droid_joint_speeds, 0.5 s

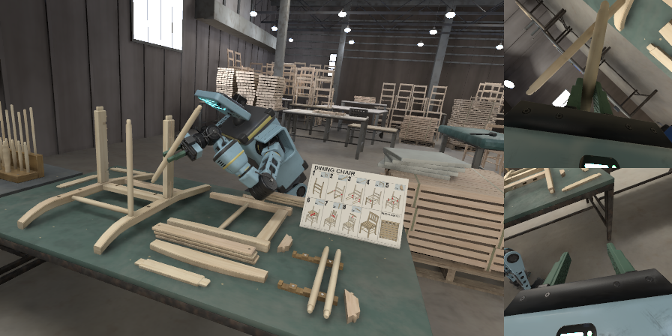R joints 0 55 84 52 109 -108 91, 221 -752 679, 75 44 -49, 51 -86 0, 68. L joints 96 48 -22 108 25 -79 73, 707 415 897, 91 22 -34, -39 74 -55, 20. Torso joints 149. Base. Camera 1007 1545 1182, -49 -83 -26, -87 49 8

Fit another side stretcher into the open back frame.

[0.00, 0.00, 0.00, 0.00, 0.00, 0.00, 0.00, 0.38, 0.17, -0.10, -0.26, -0.18, 0.18, 0.17, -0.62, 1.00, 0.000, 0.000, 0.000, 0.000]
